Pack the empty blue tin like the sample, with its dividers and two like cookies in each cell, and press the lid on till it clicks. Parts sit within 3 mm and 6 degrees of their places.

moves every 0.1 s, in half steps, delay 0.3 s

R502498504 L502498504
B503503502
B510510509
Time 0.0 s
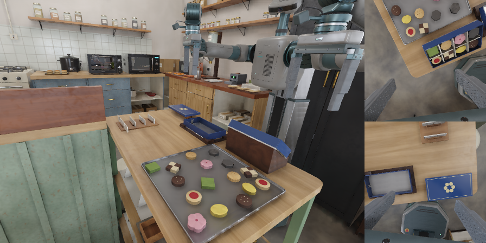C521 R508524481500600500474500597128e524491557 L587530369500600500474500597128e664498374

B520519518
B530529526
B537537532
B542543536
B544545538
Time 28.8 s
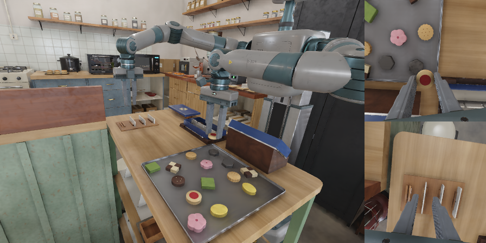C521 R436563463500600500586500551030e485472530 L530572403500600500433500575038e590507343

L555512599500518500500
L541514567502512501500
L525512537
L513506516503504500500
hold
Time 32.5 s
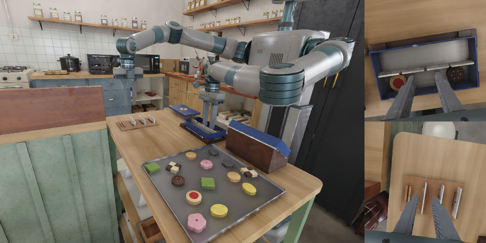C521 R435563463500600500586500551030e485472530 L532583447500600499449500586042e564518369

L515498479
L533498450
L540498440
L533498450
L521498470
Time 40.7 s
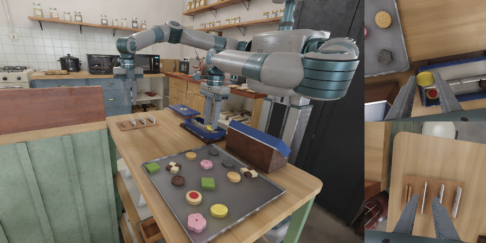C521 R436563463500600500586500551030e485472530 L530572424500600499450501587039e578509352

L499512602
L501516569
L502514536
hold
L502502504
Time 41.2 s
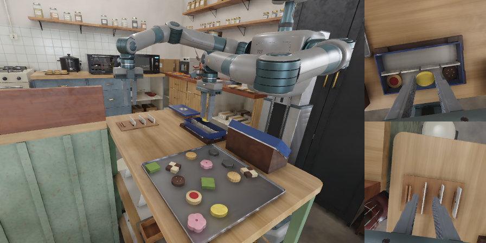C521 R435563463500600500586500551030e485473530 L529573450500600499449501586039e561511370

hold
hold
hold
hold
L504498498
L503498495
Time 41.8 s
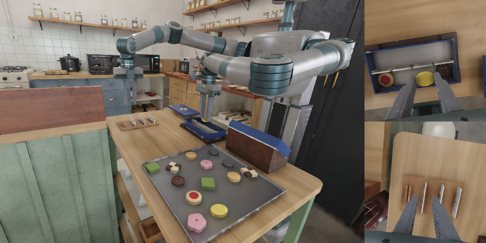C521 R435563463500600500586500551030e485473530 L529575453500600500449500586039e559512374

hold
hold
L503498500
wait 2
L503518502
L503536502
L503546502
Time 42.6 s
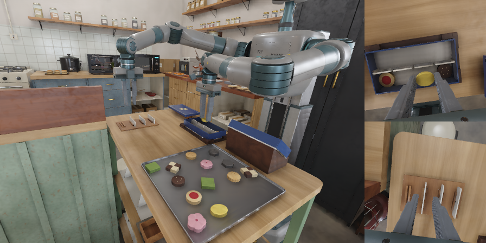C521 R435563463500600500586500551030e485473530 L529575452500600500449500586039e559512374

L503542500
L503528500
L503514500500500500504
hold
L503500500500500500497
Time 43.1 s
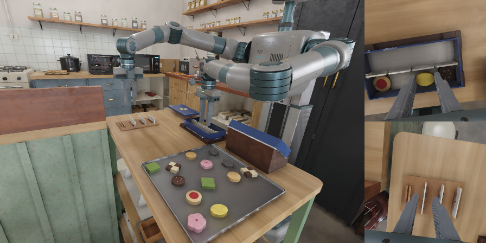C521 R435563463500600500586500551030e485473530 L529582453500600500449500586039e560516374

hold
hold
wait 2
L503484500
L501466498
L499434492500496500500
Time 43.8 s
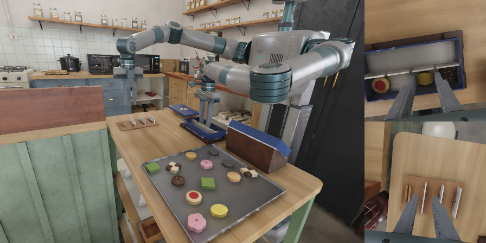C521 R435563463500600500586500551030e485473530 L529583453500600500449500586040e560518374

L493412478500492500500
L481416443500486500500
L466436408500482500509
L456464381500478500500
L451482368500476500500
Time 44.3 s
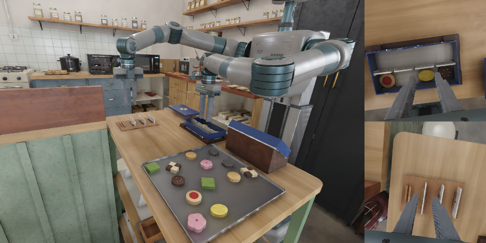C521 R435563463500600500586500551030e485473530 L528573451500600500447500585040e560513373

L450492365500476500500e557486435
L449494364499476502500e551484445
L449496364499476502500
L449498364499476502500
L449498364499476502500
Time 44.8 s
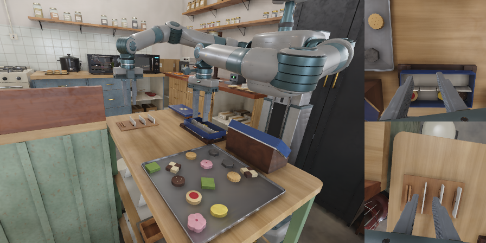C521 R435563463500600500586500551030e485473530 L519567428501600500435500576049e568507361

L449498364499476502500
L450498365499476502500
L450498365499476502500
L449500367499476502500
L449508367499476502500e501494498
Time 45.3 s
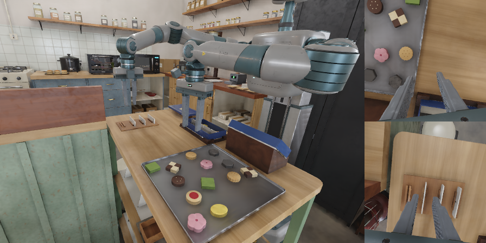C521 R436563463500600500586500551030e485473530 L508567401500600500423500564049e577505352

L452524376499476502500
L458542393497478500500
L471550426497484500500
L484548457497488500500
L495532482
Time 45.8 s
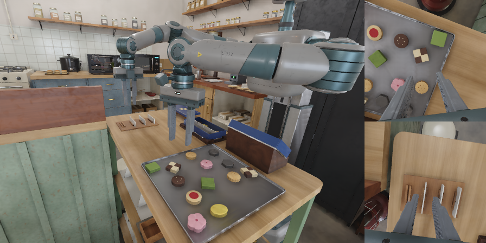C521 R436563463500600500586500551030e485472530 L498569375500600501413500550049e580504350

L499516494
hold
hold
hold
hold
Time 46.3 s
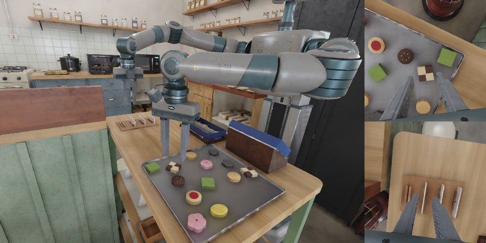C521 R436563463500600500586500551030e485472530 L494576367501600500410500544049e578508352

hold
L502498504
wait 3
L502520501
L502540501
L502552501
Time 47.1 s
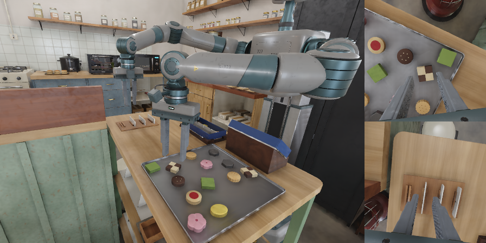C521 R436563463500600500586500551030e485472530 L494576367500600500410500544049e578508352

L502546501
L502530501
hold
hold
hold
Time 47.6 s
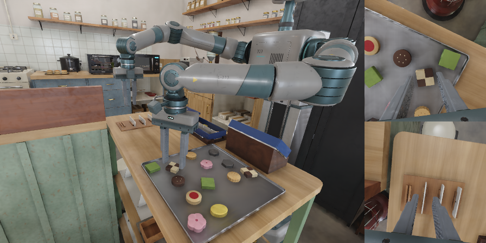C521 R436563463500600500586500551030e485472530 L494584367501600500410500544049e578512352

L502498501499498502485
hold
hold
hold
hold
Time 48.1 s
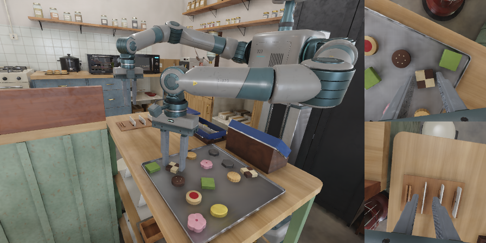C521 R436563463500600500586500551030e485472530 L494585367500600500410500544036e578513353

hold
L503484502
L505466503500502500500
L510438514500506500500e495466497
L518422530500510500500e504458491
L535428561500516500500
L552448593500522500500
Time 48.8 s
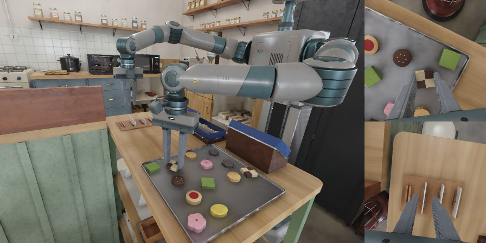C521 R436563463500600500586500551030e485472530 L494583367500600499410500544036e579512352

L565474613501526498500
L569488624501526498500
L571496625501526498500e499506502
L572498628501526498500
L572498628501528498500
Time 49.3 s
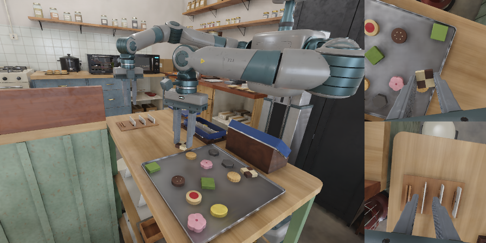C521 R436563463500600500586500551030e485472530 L502572382499600499416500555036e581506349

L572498628501528498500
L572500628501528498500
L573500629501528498500
L573500629501526498500
L572500628501526498500
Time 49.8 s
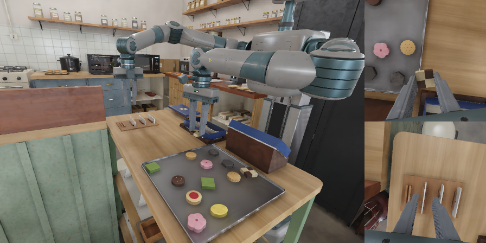C521 R436563463500600500586500551030e485472530 L516572407499600499428500569036e580508350

L569504621501526498500e452512547
L565508613501524498500e452514552
L552512590501520498500e462516544
L537514562503514500500e475516532
L520512534
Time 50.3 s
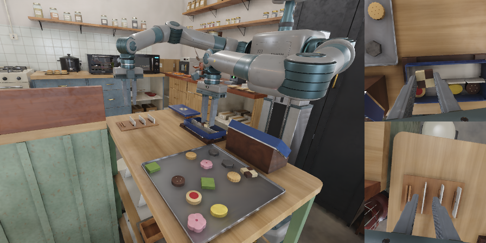C521 R436563463500600500586500551030e485472530 L530572432499600499442500581036e572510358

hold
hold
hold
hold
L503518500500502500500
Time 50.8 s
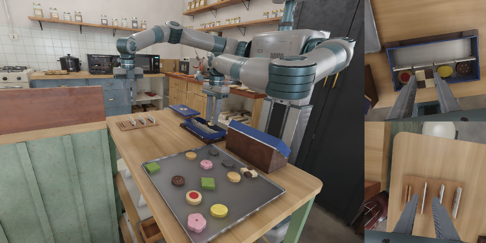C521 R435563463500600500586500551030e485472530 L535575442500600500448500586036e567512364

L504536498
L504548498
L501542498500502500500
L503528500
L503514500500502500505
hold
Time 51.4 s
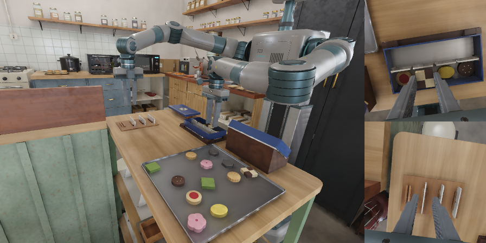C521 R436563463500600500586500551030e485472530 L536578442500600500449500586036e568515364

L503500500499500502496
hold
L502498501
hold
hold
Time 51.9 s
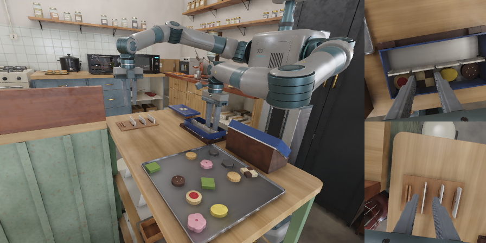C521 R436563463500600500586500551030e485472530 L536583442500600500450500586037e568518364

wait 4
L501498498
hold
hold
hold
L503482500
L502462497
L498428489500498500500
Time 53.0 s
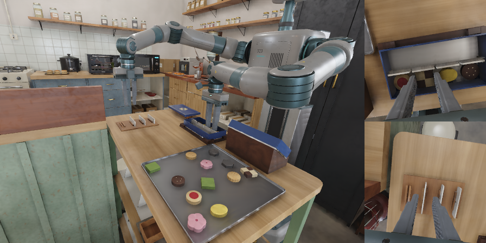C521 R436563463500600500586500551030e485472530 L535583442500600500450500586037e568518364

L492406473
L477416438500494500500
L464442402500494500513
L453472375501492498500
L448488361500492500500
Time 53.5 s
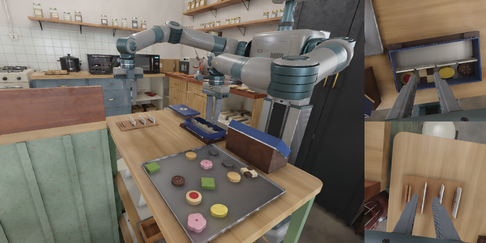C521 R435563463500600500586500551030e485472530 L534572440499600500449500586037e568512363

L446494357500492500500
L446496357499492502500
L444496356499492502500e545484463
L444498356499492502500
L444498356499492502500
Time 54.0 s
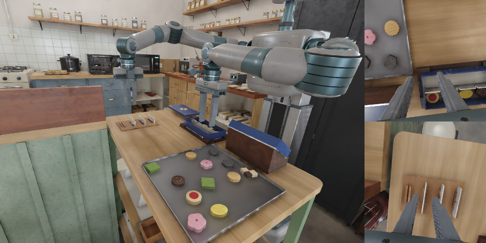C521 R436563463500600500586500551030e485472530 L524567415500600500444500583050e578507352

L446500357499492502500
L444498356499492502500
L444498356497492500500
L444498356497492500500
L446502360497492500500
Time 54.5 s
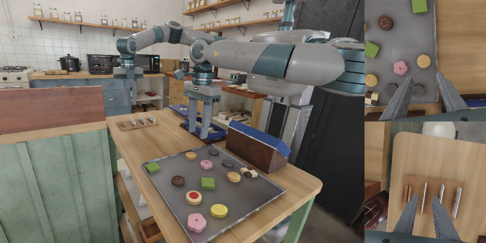C521 R436563463500600500586500551030e485472530 L513567386500600501440499580050e587504345

L448520371499492502500e480500515
L456540389499492502500
L469552422
L484552457496496502500
L494536484
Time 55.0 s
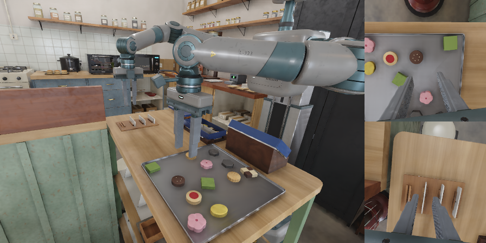C521 R436563463500600500586500551030e485472530 L503568361501600501436500577050e586503345

hold
hold
hold
hold
hold
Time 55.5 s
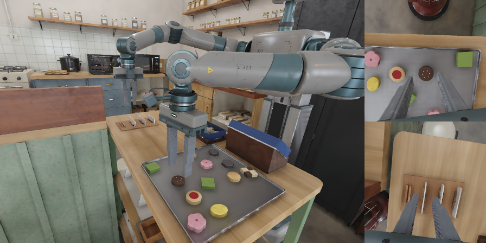C521 R436563463500600500586500551030e485472530 L498576351500600500434500575050e584506347

hold
L500498503
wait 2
L502520504
L502542504
L502554504
L502550501
L500532503
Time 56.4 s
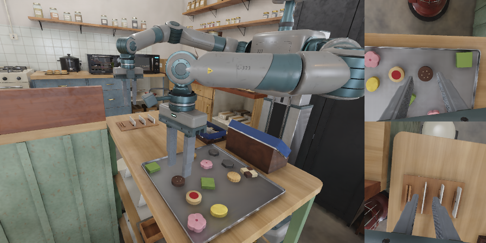C521 R436563463500600500586500551030e485472530 L498577351500600500434500575050e584507347

L502516501
hold
hold
hold
L502498501500498500485
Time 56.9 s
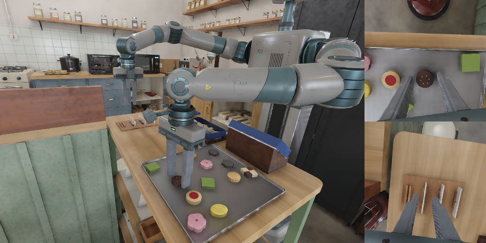C521 R436563463500600500586500551030e485472530 L498586351500600500434500575050e584512348

hold
hold
hold
hold
hold
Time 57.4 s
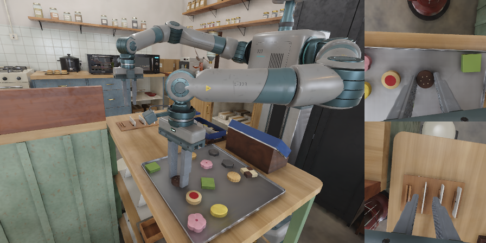C521 R436563463500600500586500551030e485472530 L498586351500600500434500575037e584512348

L502482501
L504464505
L505432518500502500500e497468498
L512414538500504500500e500454493
L519426574500506500500
L528454607500506500500
L532480632501506498500
